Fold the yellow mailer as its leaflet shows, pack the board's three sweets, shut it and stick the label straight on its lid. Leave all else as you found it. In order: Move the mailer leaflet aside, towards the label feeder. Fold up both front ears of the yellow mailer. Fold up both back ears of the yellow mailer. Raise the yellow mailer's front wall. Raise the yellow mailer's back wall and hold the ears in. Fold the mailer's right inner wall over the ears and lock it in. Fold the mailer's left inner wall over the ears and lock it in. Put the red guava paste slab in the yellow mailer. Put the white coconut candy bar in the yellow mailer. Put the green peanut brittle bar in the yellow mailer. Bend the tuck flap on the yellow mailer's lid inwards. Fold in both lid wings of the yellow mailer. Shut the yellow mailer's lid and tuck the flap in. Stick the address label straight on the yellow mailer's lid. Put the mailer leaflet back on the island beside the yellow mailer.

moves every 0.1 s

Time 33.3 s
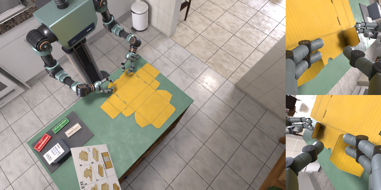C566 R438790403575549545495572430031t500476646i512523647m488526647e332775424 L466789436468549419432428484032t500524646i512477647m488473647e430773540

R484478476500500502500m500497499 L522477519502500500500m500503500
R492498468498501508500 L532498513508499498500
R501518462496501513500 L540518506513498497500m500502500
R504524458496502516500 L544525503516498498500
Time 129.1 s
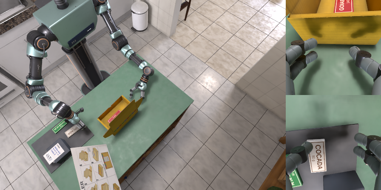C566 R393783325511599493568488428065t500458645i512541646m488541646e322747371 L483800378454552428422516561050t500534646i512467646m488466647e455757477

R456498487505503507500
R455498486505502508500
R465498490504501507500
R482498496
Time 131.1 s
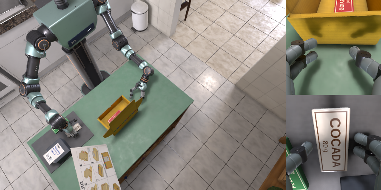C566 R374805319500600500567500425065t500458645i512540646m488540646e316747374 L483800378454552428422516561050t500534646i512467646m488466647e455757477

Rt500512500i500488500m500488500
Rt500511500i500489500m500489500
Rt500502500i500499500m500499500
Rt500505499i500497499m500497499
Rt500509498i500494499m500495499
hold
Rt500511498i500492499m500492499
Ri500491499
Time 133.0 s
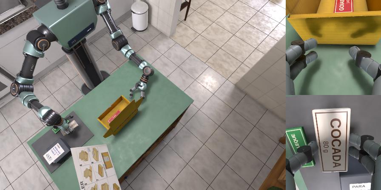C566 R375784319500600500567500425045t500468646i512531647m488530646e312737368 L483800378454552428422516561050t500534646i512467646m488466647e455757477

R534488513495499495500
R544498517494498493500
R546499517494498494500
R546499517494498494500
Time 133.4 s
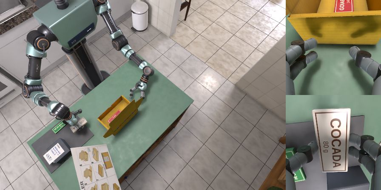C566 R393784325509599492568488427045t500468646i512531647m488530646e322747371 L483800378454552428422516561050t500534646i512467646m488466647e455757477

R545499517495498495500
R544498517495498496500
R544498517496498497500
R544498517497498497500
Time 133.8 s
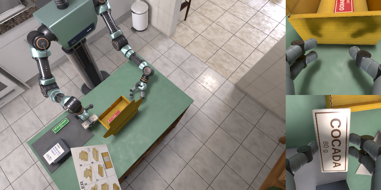C566 R411783331515598486569480430045t500468646i512531647m488530646e341760379 L483800378454552428422516561050t500534646i512467646m488466647e455757477

R545499516498498498500
R545499516499498499500
R545499516500497500500
R544498516500498501500
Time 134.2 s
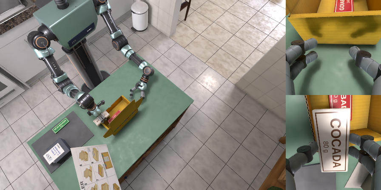C566 R430784337516598486571479433045t500468646i512531647m488530646e363764389 L483800378454552428422516561050t500534646i512467646m488466647e455757477

R545498516501498502500
R545498516502498502500
R542502514502498503500
R528520509505499505500
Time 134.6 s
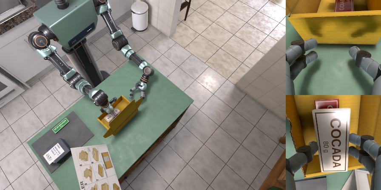C566 R448785343512599489574484434045t500468646i512531647m488530646e383760396 L483800378454552428422516561050t500534646i512467646m488466647e455757477

R511538504507499508500
R499538500506500508500
R498527499505500505500
R499516500503500503500
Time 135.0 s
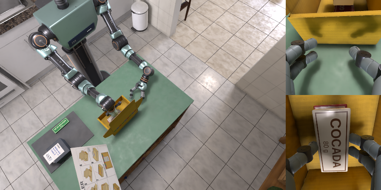C566 R449799343502600498575497434045t500468646i512531647m488530646e387757395 L483800378454552428422516561050t500534646i512467646m488466647e455757477

R499512501502500502500
R499508501501500502500
R499504500
hold
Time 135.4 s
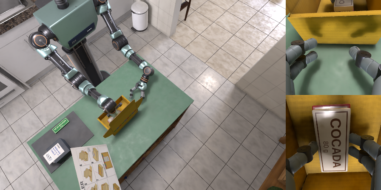C566 R449802343500600500575500434045t500468646i512531647m488530646e388756394 L483800378454552428422516561050t500534646i512467646m488466647e455757477

R499499501500500500500
R499499501
hold
Rt500508498i500494499m500494499
Rt500503500i500498500m500498500
Rt500499500i500501500m500501500
Rt500498500i500502500m500502500
Rt500497500i500503500m500503500
Rt500496500i500504500m500504500
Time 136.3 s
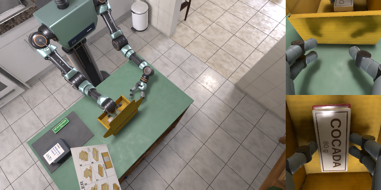C566 R449802343500600500575500434050t500466646i512533647m488533647e388756394 L483800378454552428422516561050t500534646i512467646m488466647e455757477

Rt500494500i500506500m500506500
hold
Rt500497500i500503500
hold
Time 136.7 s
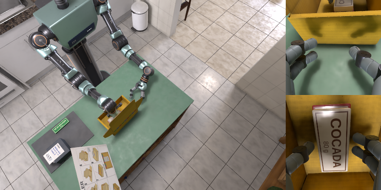C566 R449802343500600500575500434060t500460646i512538647m488538647e388756394 L483800378454552428422516561050t500534646i512467646m488466647e455757477

R499498501
R499491501499500499500
R499482501497500497500
R499468502495500493500
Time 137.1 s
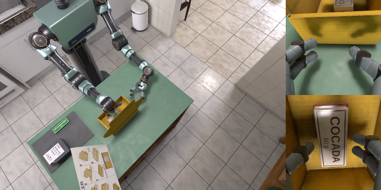C566 R449798343503600497575496434061t500460646i512538647m488538647e388757395 L483800378454552428422516561050t500534646i512467646m488466647e455757477

R498459503493500491500
R498461502493500492500
R495471501495500495500
R479485499495500497500
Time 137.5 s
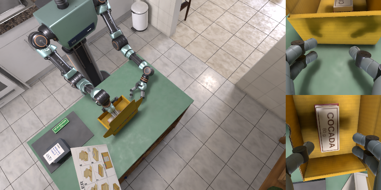C566 R447784343513598489574483435061t500460646i512538647m488538647e385759397 L483800378454552428422516561050t500534646i512467646m488466647e455757477

R461494496494501498500
R450499496495501499500
R446498495495500500500
R448498495496500501500
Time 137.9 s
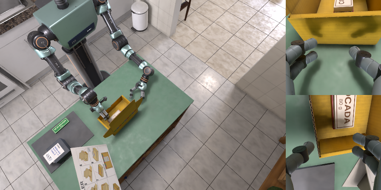C566 R428783341514597481573476436061t500460646i512538647m488538647e368766396 L483800378454552428422516561050t500534646i512467646m488466647e455757477

R448498495496501502500
R449499496497501503500
R449499495499501504500
R450498495501501505500
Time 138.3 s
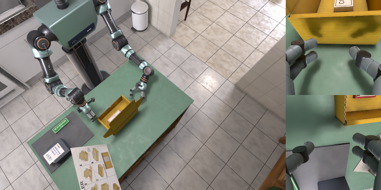C566 R407783339510597477573478436061t500460646i512538647m488538647e344766389 L483800378454552428422516561050t500534646i512467646m488466647e455757477

R449498495502501507500
R450498495503501509500
R450497495504501510500
R450497494506501511500
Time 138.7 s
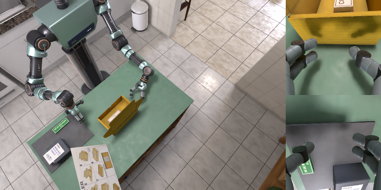C566 R386782336498598482575489434061t500460646i512538647m488538647e321753378 L483800378454552428422516561050t500534646i512467646m488466647e455757477

R451498495507501512500
R449498494508501513500
R449498494509501514500
R450497494510500515500
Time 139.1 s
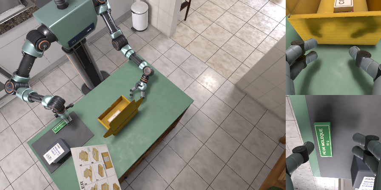C566 R365782333479598493574511433061t500460646i512538647m488538647e306734370 L483800378454552428422516561050t500534646i512467646m488466647e455757477

R454497495509500515500
R470498498506500510500
R488498501
hold
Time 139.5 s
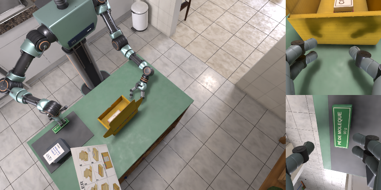C566 R355782332468595500572525435061t500460646i512538647m488538647e302726368 L483800378454552428422516561050t500534646i512467646m488466647e455757477

hold
hold
R499499501
R497509499497501498500
R494528496493504494500
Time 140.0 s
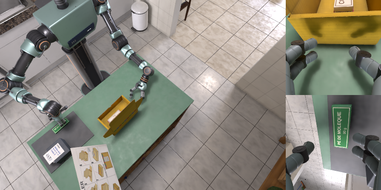C566 R355783332469595499572523434061t500460646i512538647m488538647e301725368 L483800378454552428422516561050t500534646i512467646m488466647e455757477

R493540496491504491500
R495540499491502490500
R498534501492501491500
R499523502495500493500
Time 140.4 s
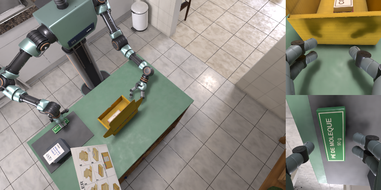C566 R353799330480597489571506429061t500460646i512538647m488538647e296717369 L483800378454552428422516561050t500534646i512467646m488466647e455757477

R500515502497500495500
R500508501498500497500
R500504501
hold
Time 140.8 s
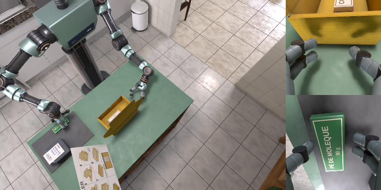C566 R353804330485598486571501429061t500460646i512538647m488538647e295717370 L483800378454552428422516561050t500534646i512467646m488466647e455757477

hold
hold
Rt500509500i500492500m500492500
R499498502t500512500i500488500m500488500
Rt500512500i500488500m500488500
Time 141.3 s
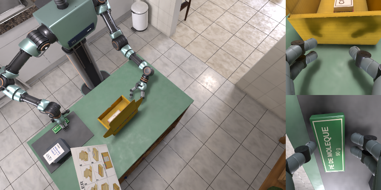C566 R353804330485598486571501429050t500466646i512533647m488533647e295717370 L483800378454552428422516561050t500534646i512467646m488466647e455757477

Rt500501499i500500499m500500499
Rt500505498i500497499m500497499
Rt500509497i500494498m500495498
Rt500510498i500492499m500492499
Rt500509498
Rt500509498i500492499m500492499
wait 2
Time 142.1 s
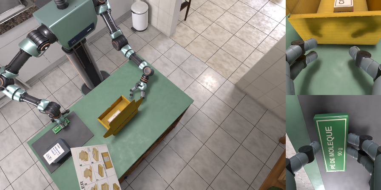C566 R353804330485598486571501429040t500471645i512528647m488528646e295717370 L483800378454552428422516561050t500534646i512467646m488466647e455757477

R499493501501500501500
R500485501502500503500
R500471501505500506500
R501461501507500509500t500510498i500491498
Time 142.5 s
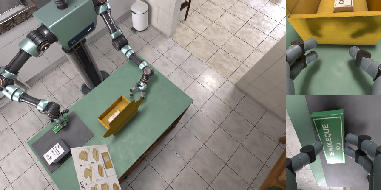C566 R353797330479597491571508430029t500477644i512524646m488523645e296715368 L483800378454552428422516561050t500534646i512467646m488466647e455757477

R500454500508500511500t500508498i500492498m500495499
R502456501508500510500t500506499i500494499m500495499
R507471503503500503500t500495502i500503501m500502501
R508487504499500499500i500504502m500504502
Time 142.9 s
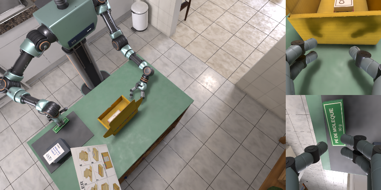C566 R355783330471596498569519431023t500480644i512520645m488520645e301723367 L483800377454552428422516561050t500534646i512467646m488466647e455757477

hold
Rt500497501
hold
L500500501
Re502506504 Le503491498
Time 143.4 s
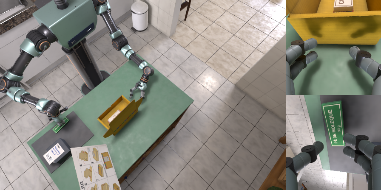C566 R356783331472596497570518430031t500476645i512523647m488523647e301722367 L483800378454552428422516561050t500534646i512467646m488466647e455757477

R499499502e504507506 Le504485498
Re505506508 Le505479498
Re505506509 Le506478497
Re505505509 Le506477497
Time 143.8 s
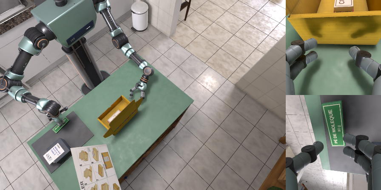C566 R356783331471596497569518430031t500476645i512523647m488523647e302724370 L483800377454552428422516561050t500534646i512467646m488466647e456750476

R500499502e505504507 L500499502e506481497
R500498501e503502504 L500498502e504488498
hold
hold
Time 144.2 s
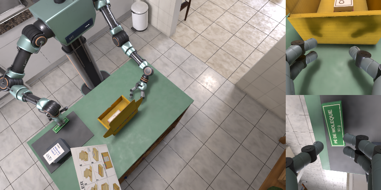C566 R356783331472596497569518430031t500476645i512523647m488523647e303724372 L483800378454552428422516561050t500534646i512467646m488466647e458745476

hold
hold
R496504501502499498500t500493500i500507500m500507500
R493509500504498495500t500485500i500515500m500515500
R491511499505498493500
